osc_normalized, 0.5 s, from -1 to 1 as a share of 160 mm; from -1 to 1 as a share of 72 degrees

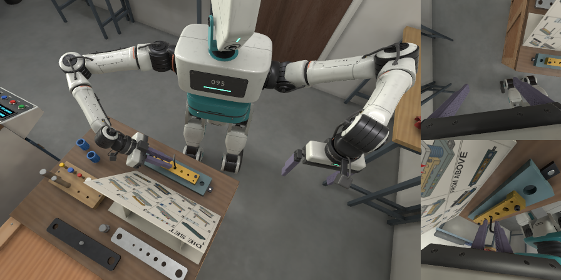R 378 -149 92, -7 73 -68, -96 -24 -16, 20. L 407 330 298, 0 0 -100, 0 -100 0, 128. Base. Camera 678 58 910, -47 -6 -88, -19 98 4

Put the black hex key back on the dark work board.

[-0.001, 0.063, -0.059, 0.002, -0.001, -0.002, 0.97, 0.000, 0.000, 0.000, 0.000, 0.000, 0.000, -1.00, 0.000, 0.000, 0.000]
